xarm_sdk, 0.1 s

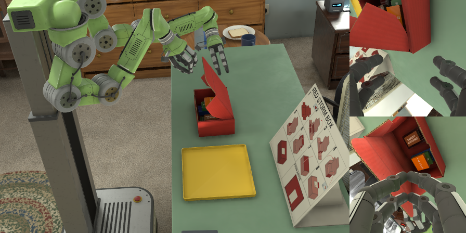R 464 7 257, 50 4 -86, -77 47 -43, 0, tips 18 -6 147, 18 6 147, -18 6 147, -18 -6 147. L 602 180 139, 18 -74 -65, 18 67 -72, 74, tips 18 45 147, 18 -45 147, -18 -45 146, -18 45 147. Base. Camera 453 -1561 1172, -4 81 -59, 100 -1 -8
right.set_servo_cartesian([463.8, 6.6, 256.9, -153.7, 15.8, -113.9])
right.set_gripper_position(0)
right.move_thumb(18.3, -6.4, 146.8)
right.move_index(18.4, 5.8, 147.2)
right.move_middle(-18.4, 6.0, 146.7)
right.move_ring(-18.4, -6.5, 146.6)
left.set_servo_cartesian([601.9, 180.1, 139.0, -131.8, 14.7, -179.0])
left.set_gripper_position(496)
left.move_thumb(18.3, 44.8, 146.9)
left.move_index(18.4, -44.7, 146.7)
left.move_middle(-18.4, -44.9, 146.5)
left.move_ring(-18.4, 44.7, 146.8)
base.move(0.0, 0.0, 0.0)

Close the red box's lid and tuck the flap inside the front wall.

right.set_servo_cartesian([479.1, 32.0, 274.3, -158.2, 8.3, -102.3])
right.move_thumb(18.3, -1.6, 145.1)
right.move_index(18.4, -1.5, 143.7)
right.move_middle(-18.4, -0.5, 144.3)
right.move_ring(-18.4, 0.0, 144.2)
left.set_servo_cartesian([629.0, 151.0, 119.5, -121.3, 17.4, -178.6])
left.set_gripper_position(499)
left.move_thumb(18.3, 45.0, 146.9)
left.move_index(18.4, -45.1, 146.7)
left.move_middle(-18.4, -45.2, 146.5)
left.move_ring(-18.4, 45.0, 146.8)
